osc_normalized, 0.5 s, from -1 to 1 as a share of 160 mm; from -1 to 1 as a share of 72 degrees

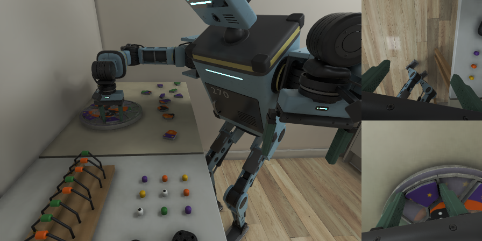R 501 -311 39, -1 0 -100, 81 -59 -1, 62. L 392 363 201, 0 0 -100, 61 -79 0, 110. Base. Camera 773 445 439, -58 -66 -48, -76 65 1

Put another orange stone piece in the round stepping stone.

[-0.051, 0.084, 0.150, 0.000, 0.001, 0.034, -0.30, 0.000, 0.000, 0.000, 0.000, 0.000, 0.000, -1.00, 0.000, 0.000, 0.000]
